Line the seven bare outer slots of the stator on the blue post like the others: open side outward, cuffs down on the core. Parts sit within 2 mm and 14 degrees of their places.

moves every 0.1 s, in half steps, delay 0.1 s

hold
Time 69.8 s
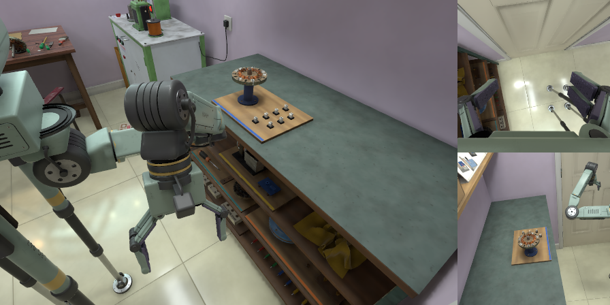C542 R485602301510592462408493460120e488604393

Re494482513
hold
hold
Re460408567
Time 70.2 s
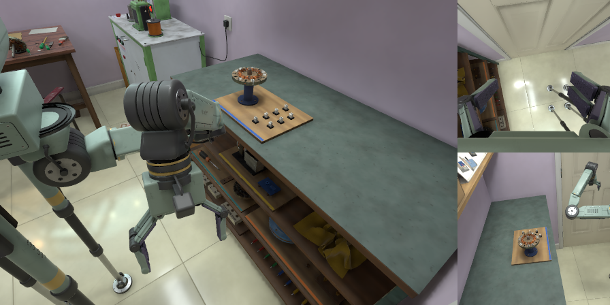C542 R485602301510592462408493460120e487601395

Re445376584
Re444390566
Re455422538
Re452420532
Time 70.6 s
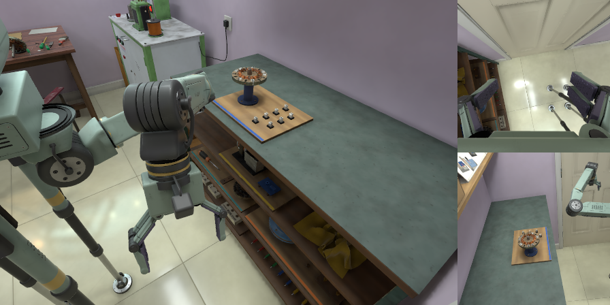C542 R485602301510592462408494460120e476579408

Re453426524
hold
Re489484506
hold
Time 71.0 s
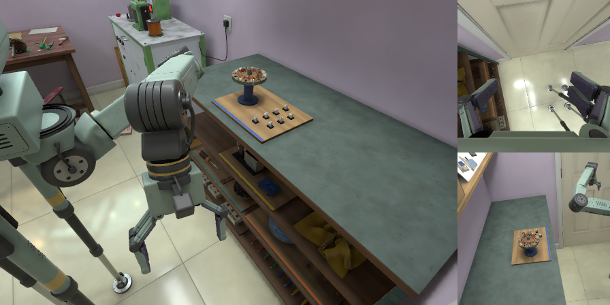C542 R485602301510592462408493460120e470569411

hold
hold
B501500501
B509500505
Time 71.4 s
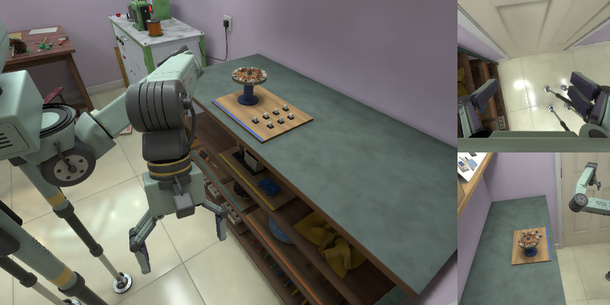C542 R485602301510592462408493460120e470568411

B523500513
B539501523
B551501530
B558502533
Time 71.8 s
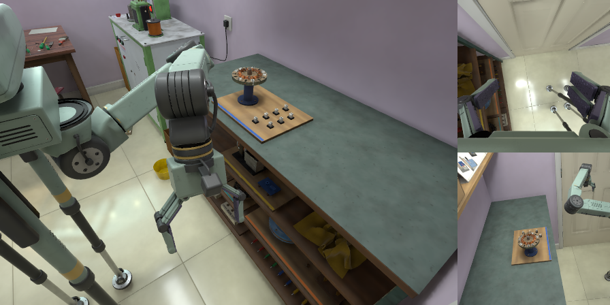C542 R499602316512592463411494455120e478568425

B559502534
B556502533
B549501529
B536501521
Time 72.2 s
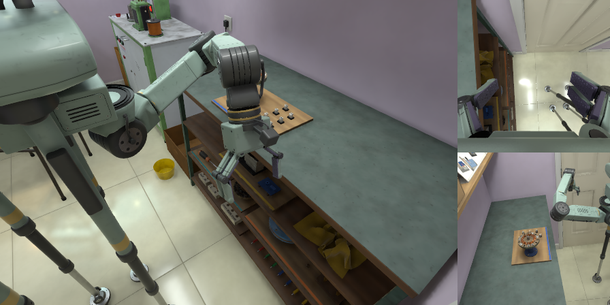C542 R521602342516592464416493447120e489568449

B521500512
hold
hold
hold
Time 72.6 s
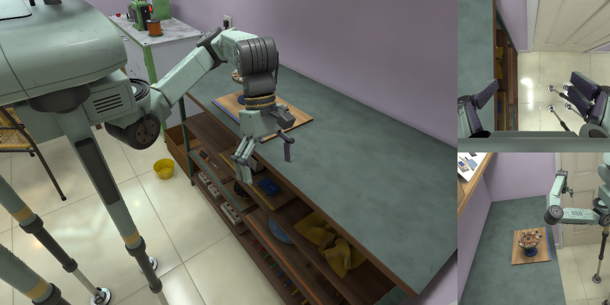C542 R525602348516592464417493445120e491569454

hold
hold
hold
hold
R500498512502498500460
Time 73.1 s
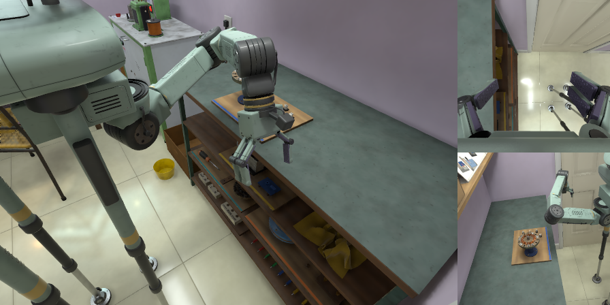C542 R525602348516592464417493445120e491568454

R498494529502496500460
R496490551504490499460
R495488572508484501460
R494484592512478500460
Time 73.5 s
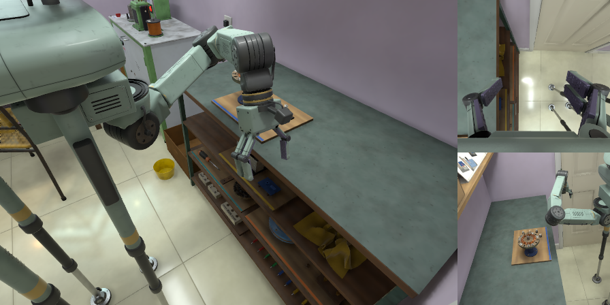C542 R525600356519593467420495441102e484568459

R494480602514474500460
R492480605516470497460
R492482603518466497460
R494482600517466495460
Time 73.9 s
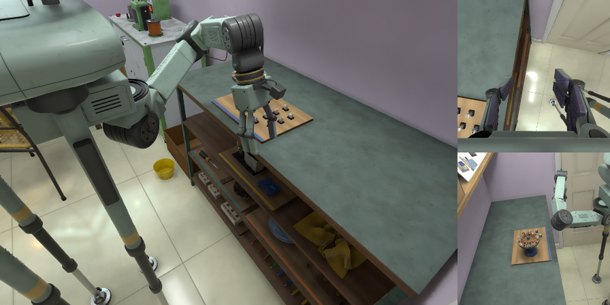C542 R523596377525595481433503426065e467565466

R496482600517466493461
R494480602517464491500e428490516
R494482600515464492500
R494480604515464490500
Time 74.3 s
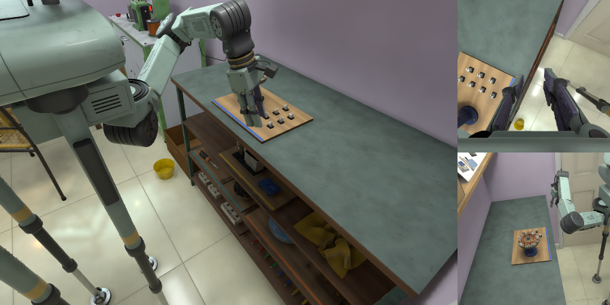C542 R522592398533594499455515412029e451563470

R494480604514466488500
R492480603512470486500
R494482600510474488500
R494484590509478491500
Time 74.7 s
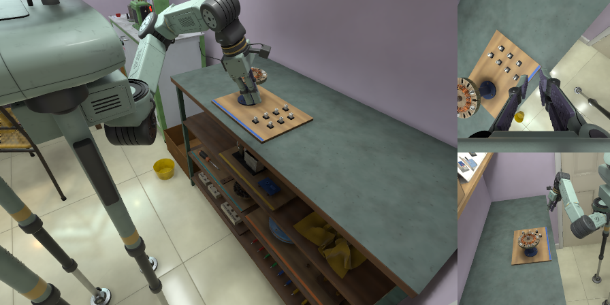C542 R521588420540591515478525406022e436564472

R496486574507484493500
R498490549505490495500
R498494529504496497500
R501496516502498498500
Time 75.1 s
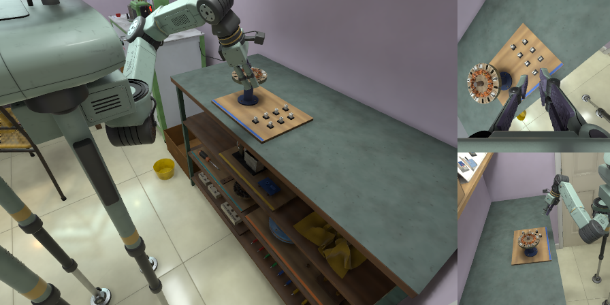C542 R520586433542588523489530405022e429566472

R499498508
hold
R500500500
hold
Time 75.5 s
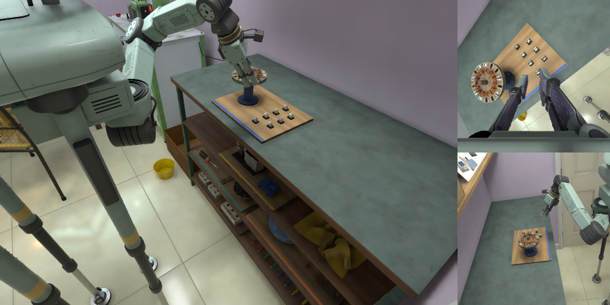C542 R520585435542588523489530405022e428567472

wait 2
R506512501501502504500
R514524500501508508500
R524540500502518514500
R533552503501528522500
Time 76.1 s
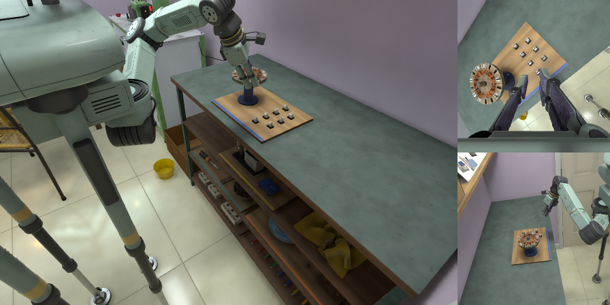C542 R522589435540589522484530406022e432568473

R539558504500536528500e560524509
R541562502499542533500e570528507
R539562502497546533500e562510498
R539560502497548533500e552496494
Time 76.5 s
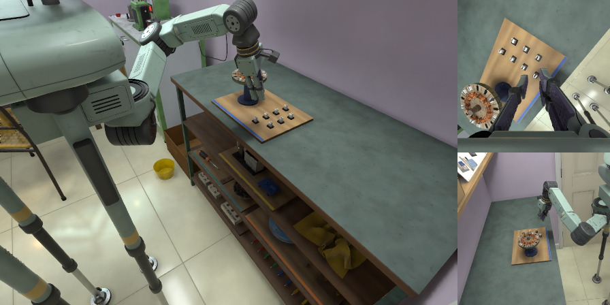C542 R530601436524596513453523415022e445572474

R539558502495546529500e556508495
R539560502492544526500
R535560503491538522500e552526498
R527552502492528515500e533502493
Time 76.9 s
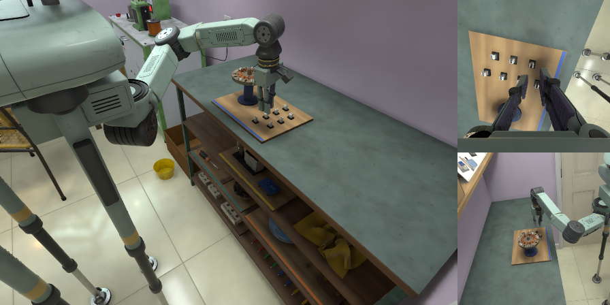C542 R538614436506600503424506435022e457575473

R514534500497516509500e515492494
R506520501498508502500e506496497
R502510502e500504502
R500506500
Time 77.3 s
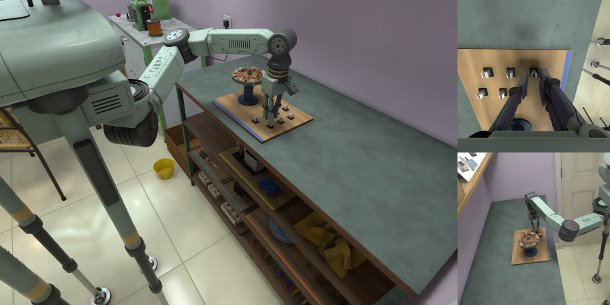C542 R541621436500600500417500444022e459575472

hold
R500500500
hold
hold
hold
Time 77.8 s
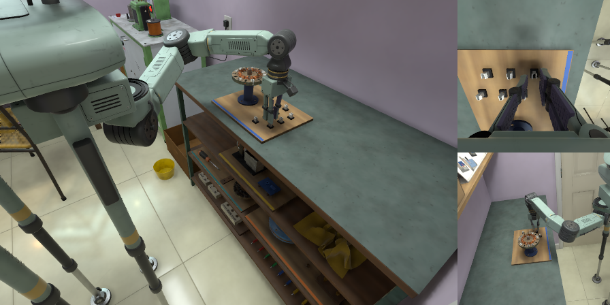C542 R541622436500600500417500444022e459575473

R500508500
R500514500
R500520500
R500518500
R500514500
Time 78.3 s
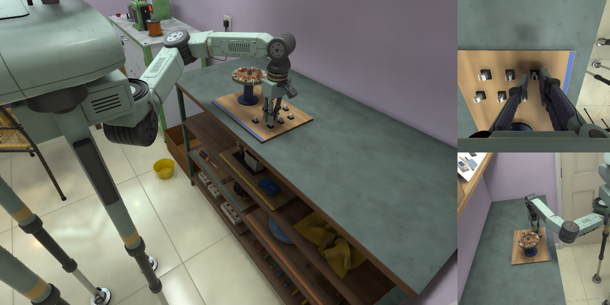C542 R541625436500600500417500444022e459577473

R500508500
R500504500
hold
R500500500500500500488
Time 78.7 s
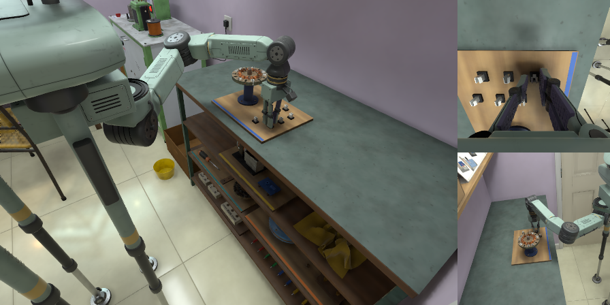C542 R541626436500600500418500443022e459577473

hold
hold
hold
hold
